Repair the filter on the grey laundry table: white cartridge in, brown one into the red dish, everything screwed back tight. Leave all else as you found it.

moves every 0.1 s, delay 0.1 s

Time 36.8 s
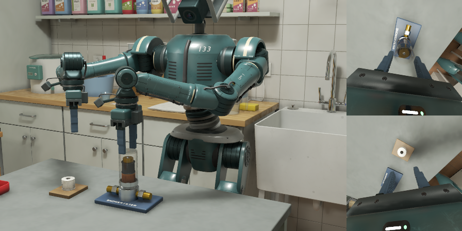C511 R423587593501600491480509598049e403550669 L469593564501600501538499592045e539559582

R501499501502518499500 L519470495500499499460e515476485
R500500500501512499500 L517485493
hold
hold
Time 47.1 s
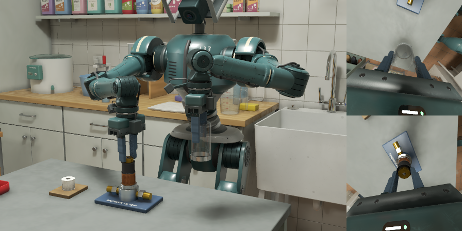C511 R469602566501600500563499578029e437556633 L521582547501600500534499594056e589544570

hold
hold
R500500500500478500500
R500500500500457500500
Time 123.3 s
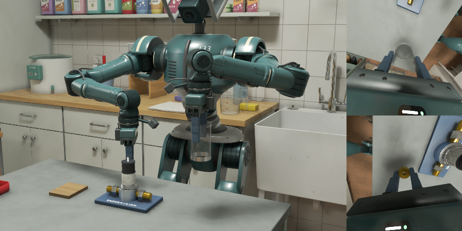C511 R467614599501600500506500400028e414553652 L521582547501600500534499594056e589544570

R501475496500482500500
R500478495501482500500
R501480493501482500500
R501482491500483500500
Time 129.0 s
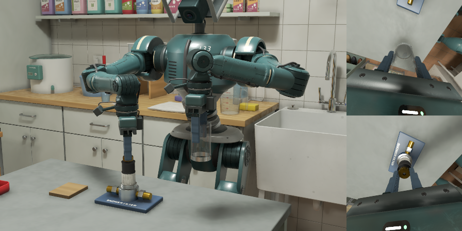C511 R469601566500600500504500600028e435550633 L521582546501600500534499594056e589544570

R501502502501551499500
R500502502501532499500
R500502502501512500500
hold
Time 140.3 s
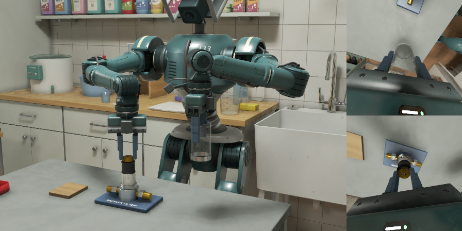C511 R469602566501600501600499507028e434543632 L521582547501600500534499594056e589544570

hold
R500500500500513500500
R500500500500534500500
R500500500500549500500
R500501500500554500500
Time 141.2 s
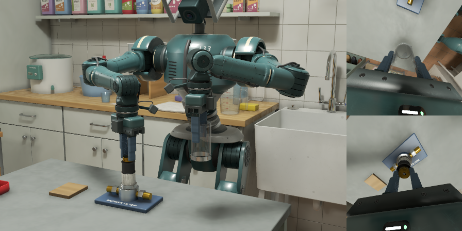C511 R469602566501600501556500417028e434544632 L521582547501600500534499594056e589544570

R500501501500555500500
R500501501500555500500e499506502
R500501501500554500500
R500501501500554500500
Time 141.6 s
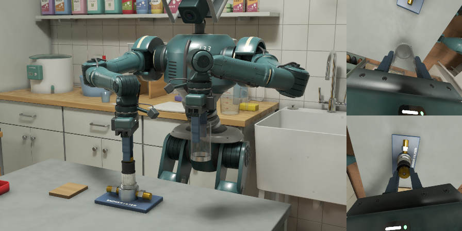C511 R469602566501600500468501405028e434545633 L521582546501600500534499594056e589544570

R500501501500554500500
R500501501500555500500
R500501501500555500500
R500501501500554500500
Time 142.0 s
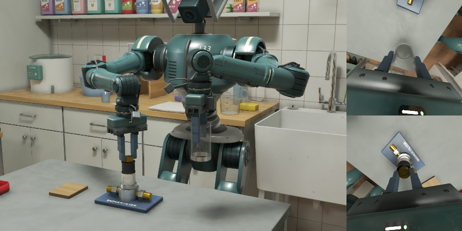C511 R469602566501600500414501450028e434546633 L521582546501600500534499594056e589544570

R500501501501554500500
R500501501501555500500
R500501501500555500500
R500501501500554500500
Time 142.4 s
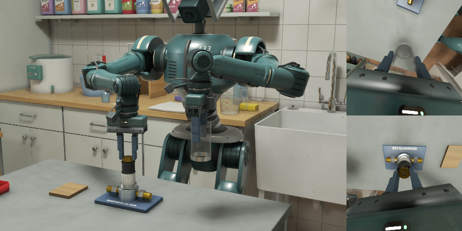C511 R469602566501600501404500529028e435547633 L521582546501600500534499594056e589544570

R500501501500554500500
R500501501500554500500
R500501501500554499500
R500501501500554499500
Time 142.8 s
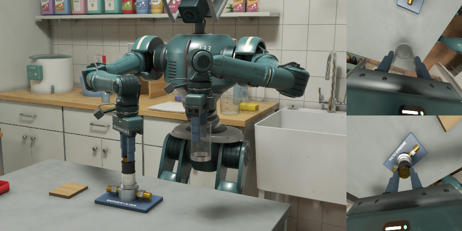C511 R469602566500600500455500589028e435548633 L521582546501600500534499594056e589544570

R500501501501555500500
R500501501501555500500
R500501501500542500500
R500501501500520500500
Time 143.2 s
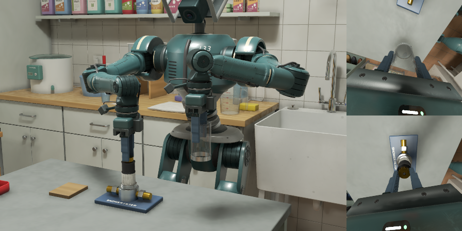C511 R469602566501600500542500591028e435550633 L521582546501600500534499594056e589544570

hold
hold
R500501501501500500510
hold
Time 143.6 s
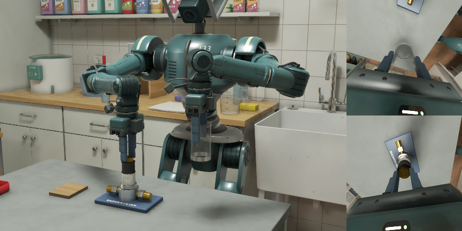C511 R469602566501600500551500586028e435550633 L521582546501600500534499594056e589544570

hold
hold
R500499499499496500500
R500499499499477500500
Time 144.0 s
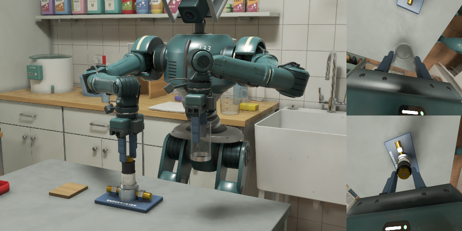C511 R469602566500600501551499586038e435551633 L521582547501600500534499594056e589544570

R500500500500457500500
R500500500500448500500
R500500500500446500500
R500500500500446500500
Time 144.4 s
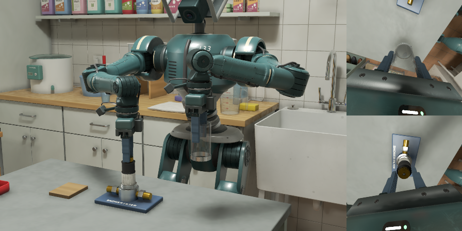C511 R469602566501600500500500600038e435549633 L521582547501600500534499594056e589544570

R500500500500446500500
R500499500500446500500
R500500500500445500500
R500500500500445500500
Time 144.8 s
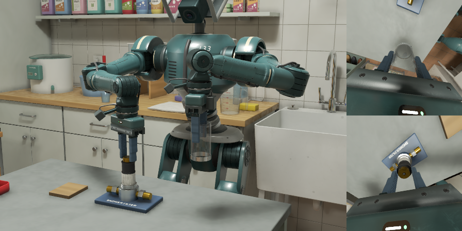C511 R469602566501600501421500561038e434547633 L521582547501600500534499594056e589544570

R499500500500446500500
R500500500500446500500
R500500500500446500500
R500500500500446500500
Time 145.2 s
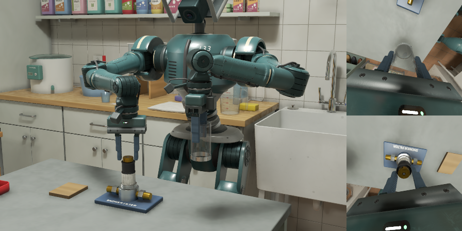C511 R469602566500600501401501483038e434546633 L521582547501600500534499594056e589544570

R500500500500446500500
R500500500500446500500
R500500500500445500500
R500500500500445500500
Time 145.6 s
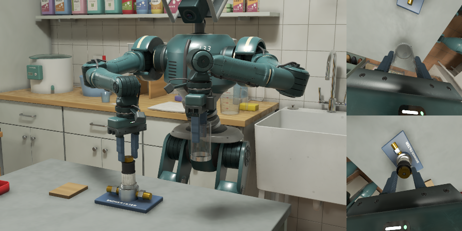C511 R469602566500600501436501423038e434545632 L521582547501600500534499594056e589544570

R500499500500446500500
R500499500500446500500
R500500500500446500500
R500500500500446500500
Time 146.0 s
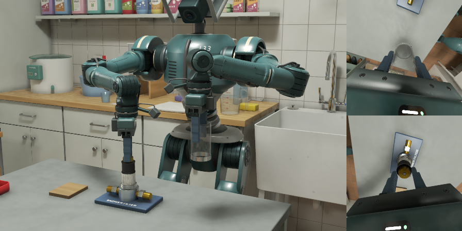C511 R469602566500600500523500403038e434544632 L521582547501600500534499594056e589544570

R500500500500446500500
R500500500500445500500
R500500500501445500500
R500500500500446500500
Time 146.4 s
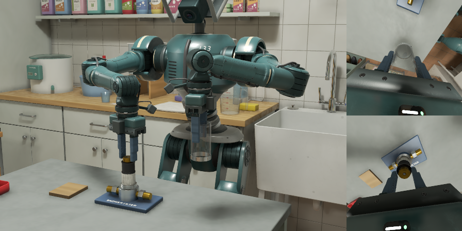C511 R469602566501600500581500441038e434543633 L521582547501600500534499594056e589544570

R500500500500450500500
R500500500500468500500
R500500500
hold
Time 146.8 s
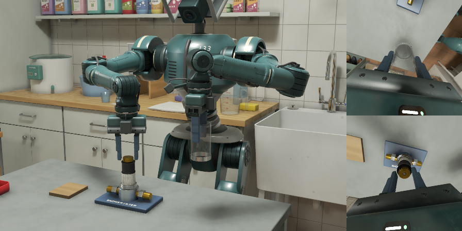C511 R469602566501600501600499506038e434543632 L521582547501600500534499594056e589544570

R500500500500500500461
hold
hold
hold
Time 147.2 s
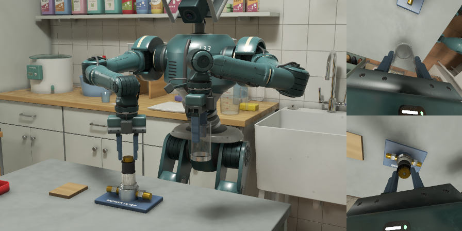C511 R469602566501600501600499507029e434543632 L521582547501600500534499594056e589544570

R500500500500504500500
R500500500500523500500
R500500500500543500500
R500500500500552500500
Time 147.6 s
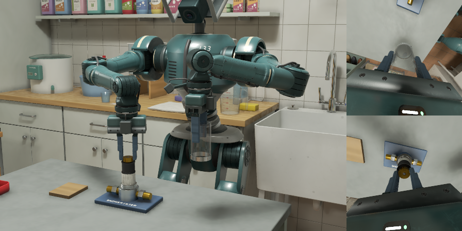C511 R469602566501600501599499483029e434543632 L521582547501600500534499594056e589544570

R500500500500554500500e501505499
R500500500500555500500
R500500500500555500500
R500500500500554500500
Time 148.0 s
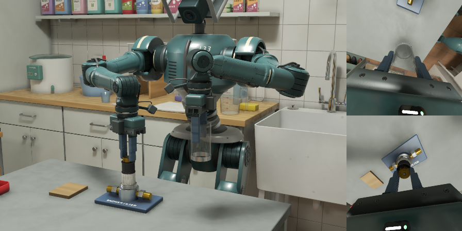C511 R469602566501600500556500417029e434544633 L521582547501600500534499594056e589544570

R500500500500554500500
R500500500500554500500
R500500501500555500500
R500500501500555500500
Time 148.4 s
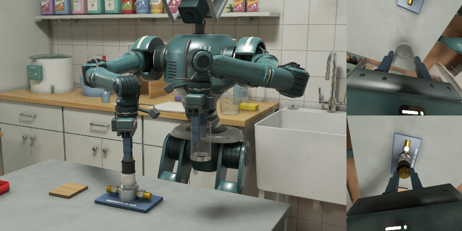C511 R469602566500600500478500402029e434545632 L521582546501600500534499594056e589544570

R500500501500554500500
R500501501500554500500
R500501501500554500500
R500501501500554500500
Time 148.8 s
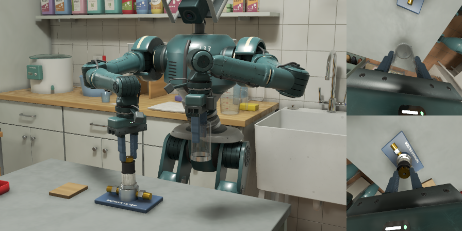C511 R469602566500600500419500441029e434546633 L521582546501600500534499594056e589544570

R500501501500555500500
R500501501500555500500
R500501501500554500500
R500501501500554499500
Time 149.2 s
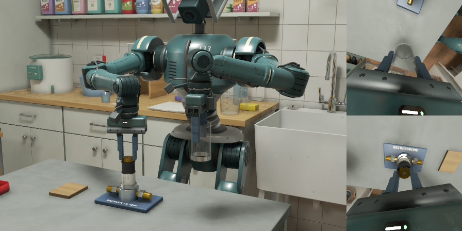C511 R469602566500600500402500519029e434547633 L521582546501600500534499594056e589544570

R500501501500554499500
R500501501500554500500
R500501501501555500500
R500501501501555499500
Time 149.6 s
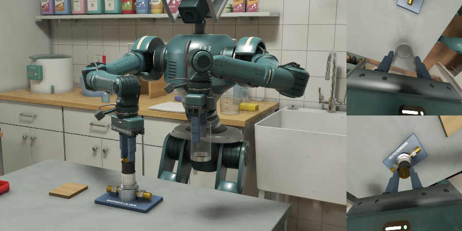C511 R469602566500600500446500584029e434548633 L521582546501600500534499594056e589544570

R500501501500554500500e501508501
R500501501500554500500
R500501501500551500500
R500501501500532500500
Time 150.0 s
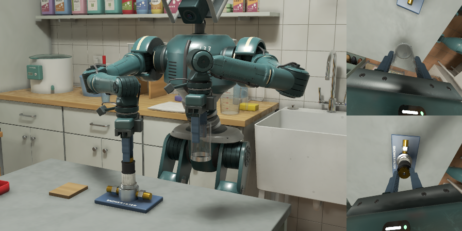C511 R469602566501600500534500594029e435551633 L521582546501600500534499594056e589544570

hold
hold
R500501501500500500500
hold
R500501501500500500510
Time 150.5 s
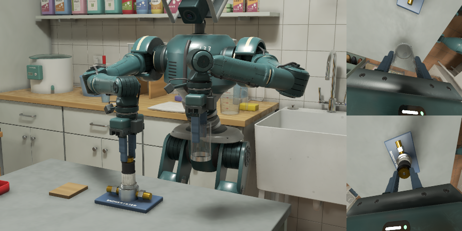C511 R469602566501600500551500586029e435551633 L521582546501600500534499594056e589544570

hold
hold
hold
R500499499500496500500
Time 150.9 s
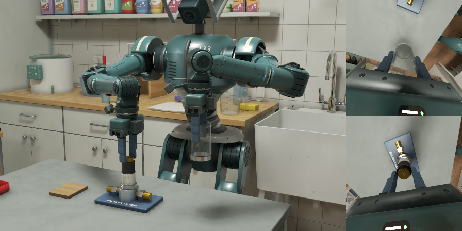C511 R469603566501600500551499586039e435551633 L521582547501600500534499594056e589544570

R500499499500477500500
R500500500500457500500
R500500500500447500500
R500500500500446500500
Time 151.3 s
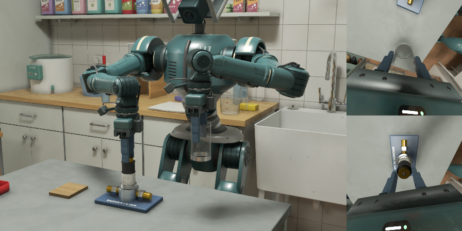C511 R469603566501600500510499599039e435550633 L521582547501600500534499594056e589544570

R500500500500446500500
R500500500500446500500
R500500500500445500500
R500499500500445500500
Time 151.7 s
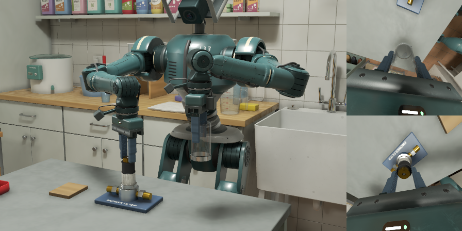C511 R469603566501600501434500576039e435549633 L521582547501600500534499594056e589544570

R500500500500446500500
R500500500500446500500
R500500500500446500500
R500500500500446500500
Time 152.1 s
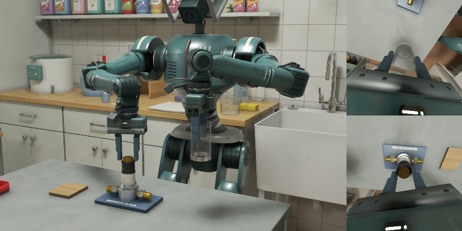C511 R469603566500600501400500494039e434547633 L521582547501600500534499594056e589544570

R500500500500446500500
R500499500500445500500
R500500500500445500500
R500500500500446499500
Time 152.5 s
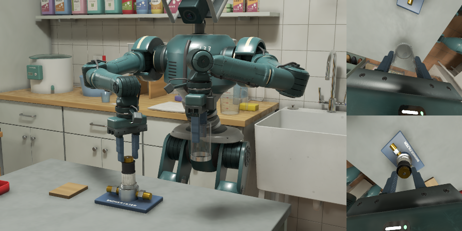C511 R469603566500600501437500423039e434545632 L521582547501600500534499594056e589544570

R500500500500446499500
R500500500500446500500
R500500500500446500500
R500500500500446500500
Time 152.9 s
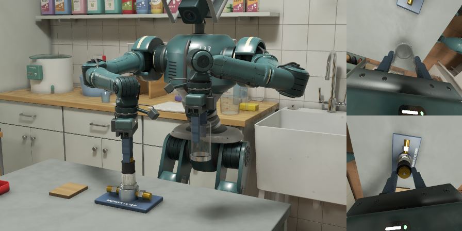C511 R469603566501600501502501400039e434545632 L521582547501600500534499594056e589544570

R500500500500446500500
R500500500500445500500
R500500500500445500500
R500500500500446500500
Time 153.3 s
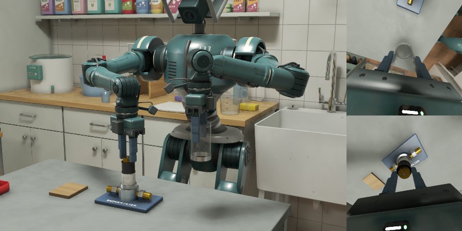C511 R469603566501600501581500441039e434544632 L521582547501600500534499594056e589544570

R500500500500446500500
R500500500500449500500
R500500500500468500500
hold
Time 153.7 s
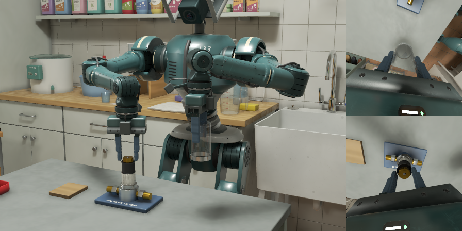C511 R469603566501600501600499505039e434543632 L521582547501600500534499594056e589544570

hold
R500500500500500500461
hold
hold
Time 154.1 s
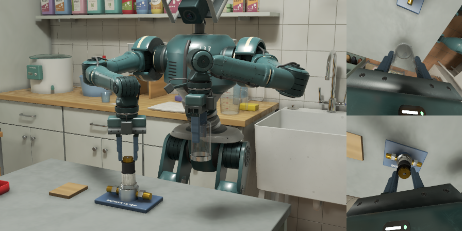C511 R469603566501600501600499506030e434543632 L521582547501600500534499594056e589544570

hold
R500500500500504500500
R500500500500523500500
R500500500500543500500
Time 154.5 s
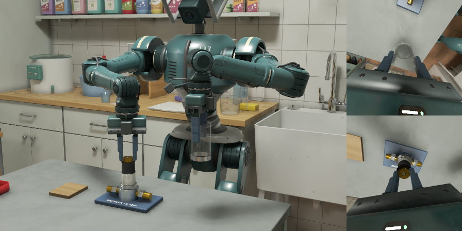C511 R469603566501600501600499492029e434543632 L521582547501600500534499594056e589544570

R500500500500552500500
R500500500500554500500
R500500500500555500500
R500500500500555500500
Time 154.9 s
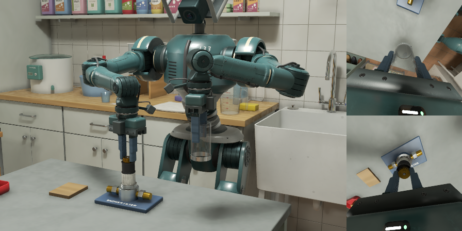C511 R469603566501600501571500430029e434544632 L521582547501600500534499594056e589544570

R500500500500555500500
R500500500500555500500
R500500501500554500500
R500500501500554500500
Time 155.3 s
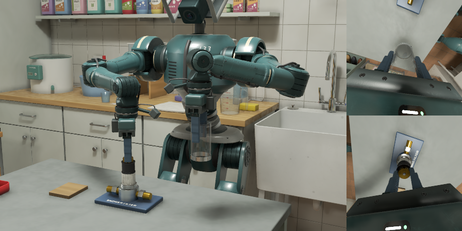C511 R469603566501600500487501401029e434544632 L521582546501600500534499594056e589544570

R500500501500555500500
R500500501500555500500e501507500
R500500501500554500500
R500500501500554500500
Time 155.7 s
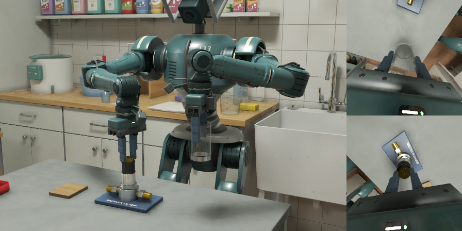C511 R469603566501600500419501441029e434547633 L521582546501600500534499594056e589544570

R500500501500555500500
R500500501500555500500
R500500501500554500500
R500500501500554500500
